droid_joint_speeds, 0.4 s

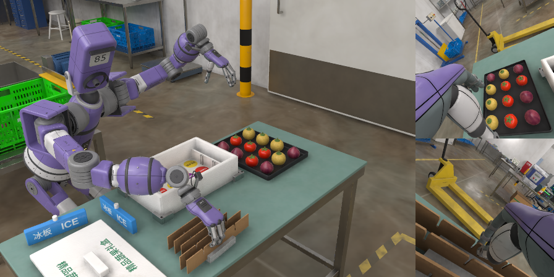R joints 120 32 -88 57 54 -55 51, 771 -253 57, 14 -3 -99, 96 -25 14, 0, tips 15 41 124, 21 53 125, 5 53 124, -13 53 122. L joints 134 76 -56 101 85 -98 23, 480 392 302, 0 0 -100, -100 0 0, 96, tips 15 12 123, 21 -106 124, 4 -106 125, -13 -107 122. Torso joints 302. Base. Camera 1219 -1127 905, -42 79 -46, 89 45 -4

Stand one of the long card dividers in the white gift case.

[0.31, 0.05, -0.04, 0.15, 0.19, -0.26, -0.05, 1.00, 0.000, 0.000, 0.000, 0.000, 0.000, 0.000, 0.000, 0.000, 0.000, 0.000, 0.000, 0.000, 0.01, -0.01, 0.00, -0.01, 0.00, -0.01, 0.00, 0.00, 0.000, 0.000, 0.000, 0.000, 0.000, 0.000, 0.000, 0.000, 0.000, 0.000, 0.000, 0.000, -0.004, 0.000, 0.000, 0.000]
